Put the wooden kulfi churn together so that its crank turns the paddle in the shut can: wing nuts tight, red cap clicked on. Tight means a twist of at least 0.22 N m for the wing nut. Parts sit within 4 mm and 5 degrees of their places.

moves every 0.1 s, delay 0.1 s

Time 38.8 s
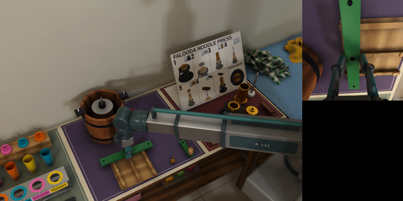C547 R473797447500600500543500410034e497737441

R498435503501499500500
R494428508
R490427514500498500500
R485430521
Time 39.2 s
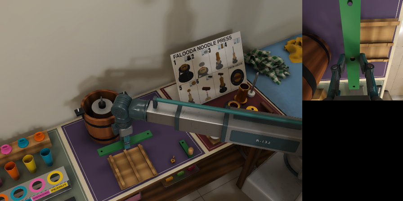C547 R472777448500600501543501410034e497722441

R480433527
R475438532500498500500
R472443537
R468451543
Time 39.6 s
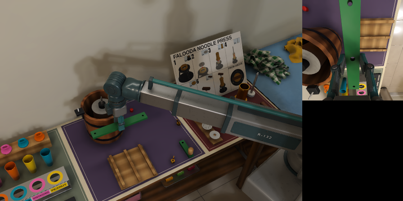C547 R466756457500600500545500411034e491704448

R465460547500499500500
R462471551500499500500
R461480552500498500500
R464489548
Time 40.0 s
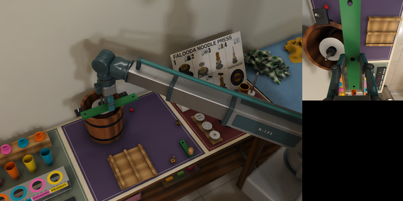C547 R456744472500600500546500411034e480691461

R469496541
R480499527
R489500515
hold
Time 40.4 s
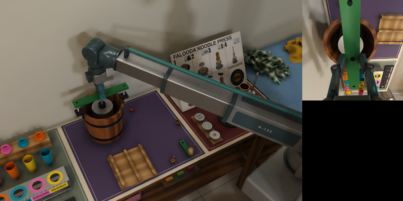C547 R447743484500600500547500412034e470689473

hold
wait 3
R501504500
R501509500500499500500
R501513500
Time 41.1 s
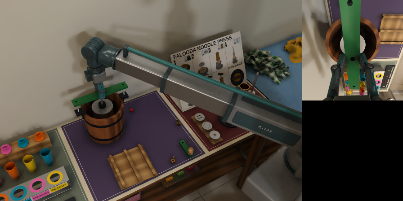C547 R446743485500600500547500412034e469689475

R501515500
R501515500
R501515500
R500515500
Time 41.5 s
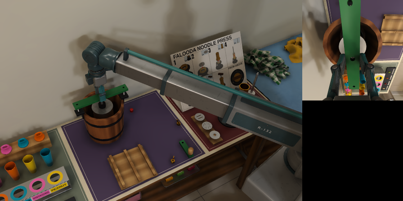C547 R446748485500600500548500412034e469694475

R500515500
R500515500
R500514500
R500509500
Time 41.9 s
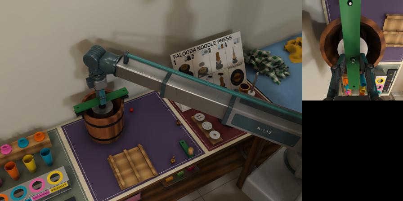C547 R446753485500600500548500412034e469698475

hold
hold
hold
R500501500500500500514
hold
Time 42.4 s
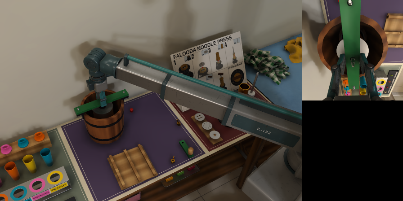C547 R446755485500600500548500412034e469700475

hold
hold
hold
hold
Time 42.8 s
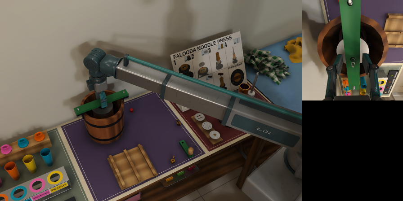C547 R446755485500600500548500412048e469700475

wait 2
R500484500
R500468499500500499494
R501457499500499499500
R504458498500498500500
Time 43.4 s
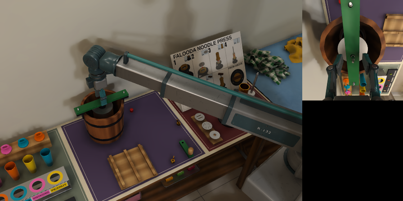C547 R446750485500600500548500412047e469697475

R513475493500496500500
R524492487500493500500
R538509479500490500500
R548518474500488500500
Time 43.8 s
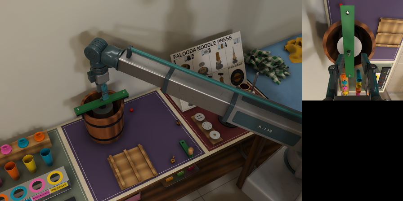C547 R451742482500600500552500415042e472689473

R555524470500486500500
R557527469500486500500
R558529469500485500500
R557531469500485500500
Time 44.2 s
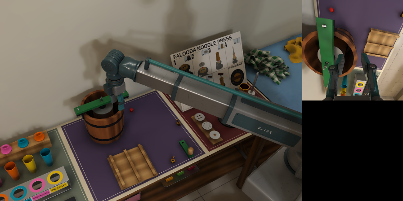C547 R467750473500600501564500423042e488695464

R556532470500485500500
R555534470500485499500
R554535470500485499500
R554536470499485499500
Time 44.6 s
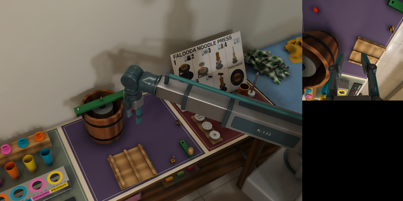C547 R484760463500600501576501435042e506703455

R554537470499485500500
R553537471499486500500
R553538471500486500500
R552539472500486500500
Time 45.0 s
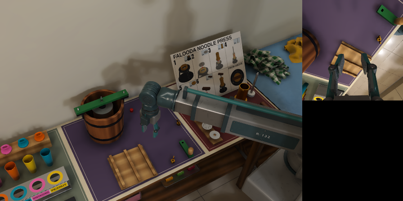C547 R501772454500600500585500448042e522713446

R552539472500485500500
R551538472500485500500
R545534475500487500500
R537527480500490500500
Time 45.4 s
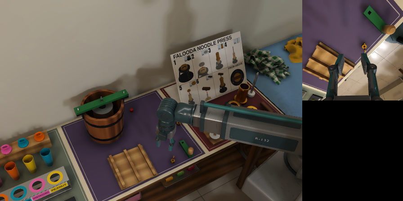C547 R517784444500600500593500462042e539723437

R523517488500494500500
R512509494
hold
hold
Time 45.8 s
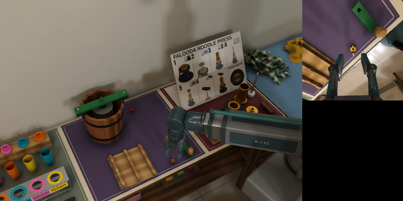C547 R525790440500600501595500469042e548729432

hold
hold
R500510500
R501521500
R501529500500501500500
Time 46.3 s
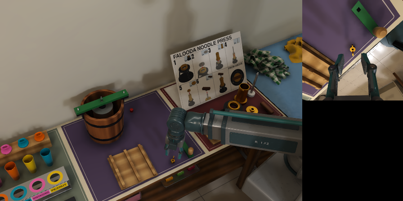C547 R525791440500600500595500469042e548729432

R500531500
R500527500
R500521500
R500513500
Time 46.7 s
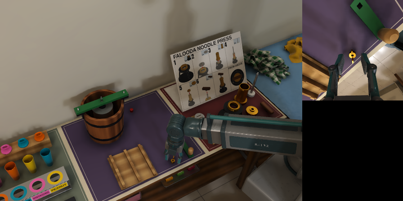C547 R525801440500600501595500468042e548738432

hold
hold
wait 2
R500500500500500500460
R500500500500500500460
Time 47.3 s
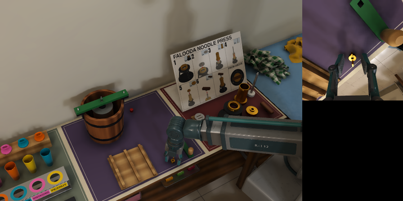C547 R525803440500600501595500468042e548739432

R500500500500500500460
hold
R500500500500500500467
hold
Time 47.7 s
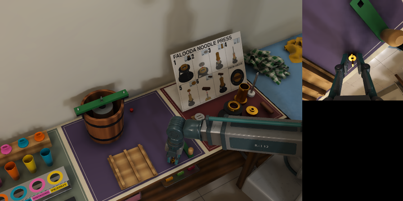C547 R525803440500600501595500468018e548739432

hold
hold
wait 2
R499488501
R496477501499499500500
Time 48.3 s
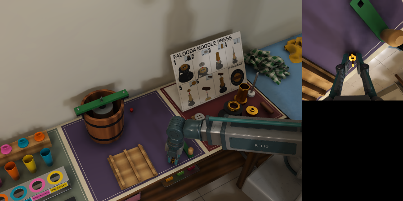C547 R525803440500600501595500468017e548739432

R486468504499495500500
R474466508500489500500
R460464512500483500500
R450461515500479500500
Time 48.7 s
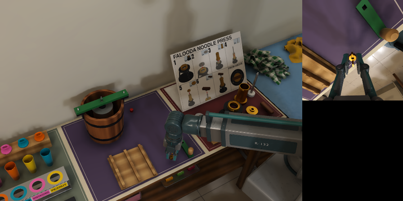C547 R522795441500600500596500472017e545733433

R444459516500477500500
R441459517500477500500
R440459517500477500500
R440460518500476500500
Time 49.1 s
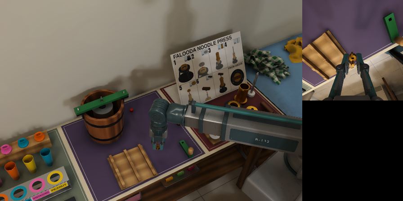C547 R505782446500600500600500495017e529723438

R440460518500476500500
R440461518500476500500
R439462518500476500500
R438463518500476500500
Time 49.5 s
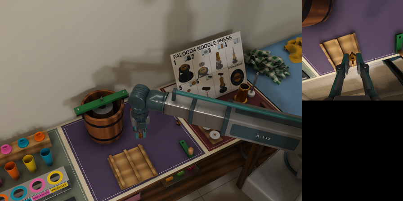C547 R487770452500600500598500521017e510713444

R438464518500476500500
R437466519500476500500
R436468519500476501500
R435471519500477501500
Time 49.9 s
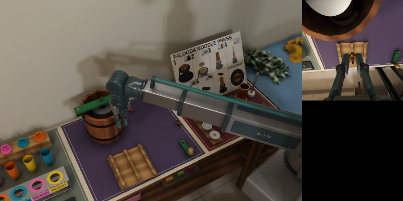C547 R467758458501600500589499546017e491703450

R433474519500477501500
R432477520500477500500
R431482520500476500500
R432487520500476500500
